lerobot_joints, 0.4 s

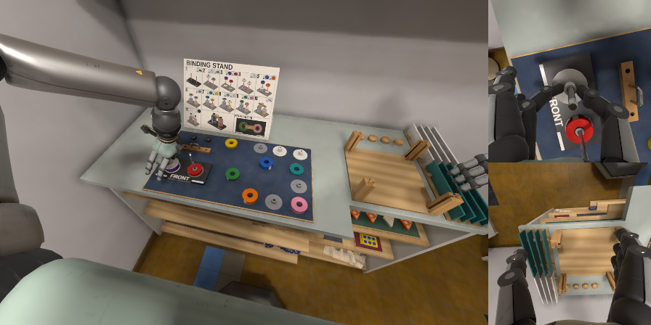R joints -20 129 12 96 -73 35 23, 473 -504 240, 0 0 -100, 0 100 0, 126, tips 0 -75 145, 23 74 147, 0 74 147, -23 74 147. L joints 120 43 -138 109 -72 -3 -47, 516 378 70, 10 32 -94, 96 -29 0, 16, tips 0 19 144, 23 -82 144, 0 -15 146, -23 -78 145. Torso joints 673. Base. Head 12 50. Camera 130 15 595, 63 13 -77, 20 -98 0
{"right_j1.pos": -20.1, "right_j2.pos": 129.3, "right_j3.pos": 12.4, "right_j4.pos": 96.2, "right_j5.pos": -72.7, "right_j6.pos": 34.9, "right_j7.pos": 23.1, "right_grip.pos": 100, "right_thumb_x.pos": 0.0, "right_thumb_y.pos": -75.3, "right_thumb_z.pos": 145.1, "right_index_x.pos": 23.0, "right_index_y.pos": 73.6, "right_index_z.pos": 146.7, "right_middle_x.pos": 0.0, "right_middle_y.pos": 73.6, "right_middle_z.pos": 146.7, "right_ring_x.pos": -23.0, "right_ring_y.pos": 73.6, "right_ring_z.pos": 146.7, "left_j1.pos": 120.1, "left_j2.pos": 43.0, "left_j3.pos": -138.0, "left_j4.pos": 109.3, "left_j5.pos": -71.9, "left_j6.pos": -2.5, "left_j7.pos": -47.2, "left_grip.pos": 13, "left_thumb_x.pos": 0.0, "left_thumb_y.pos": 18.6, "left_thumb_z.pos": 144.3, "left_index_x.pos": 23.0, "left_index_y.pos": -81.8, "left_index_z.pos": 143.9, "left_middle_x.pos": 0.0, "left_middle_y.pos": -15.3, "left_middle_z.pos": 146.3, "left_ring_x.pos": -23.0, "left_ring_y.pos": -77.5, "left_ring_z.pos": 144.9, "t1.pos": 672.9, "forward.pos": 0.0, "left.pos": 0.0, "turn_left.pos": 0.0, "pan.pos": 11.5, "tilt.pos": 50.0}

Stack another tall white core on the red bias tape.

{"right_j1.pos": -20.1, "right_j2.pos": 129.3, "right_j3.pos": 12.4, "right_j4.pos": 96.2, "right_j5.pos": -72.7, "right_j6.pos": 34.9, "right_j7.pos": 23.1, "right_grip.pos": 100, "right_thumb_x.pos": 0.0, "right_thumb_y.pos": -75.3, "right_thumb_z.pos": 145.1, "right_index_x.pos": 23.0, "right_index_y.pos": 73.6, "right_index_z.pos": 146.8, "right_middle_x.pos": 0.0, "right_middle_y.pos": 73.6, "right_middle_z.pos": 146.8, "right_ring_x.pos": -23.0, "right_ring_y.pos": 73.6, "right_ring_z.pos": 146.8, "left_j1.pos": 125.2, "left_j2.pos": 42.8, "left_j3.pos": -135.4, "left_j4.pos": 110.3, "left_j5.pos": -76.6, "left_j6.pos": 2.3, "left_j7.pos": -47.5, "left_grip.pos": 30, "left_thumb_x.pos": 0.0, "left_thumb_y.pos": 29.4, "left_thumb_z.pos": 144.4, "left_index_x.pos": 23.0, "left_index_y.pos": -93.9, "left_index_z.pos": 136.6, "left_middle_x.pos": 0.0, "left_middle_y.pos": -27.2, "left_middle_z.pos": 146.3, "left_ring_x.pos": -23.0, "left_ring_y.pos": -94.8, "left_ring_z.pos": 135.6, "t1.pos": 673.0, "forward.pos": 0.0, "left.pos": -0.1, "turn_left.pos": 0.0, "pan.pos": 11.4, "tilt.pos": 50.0}
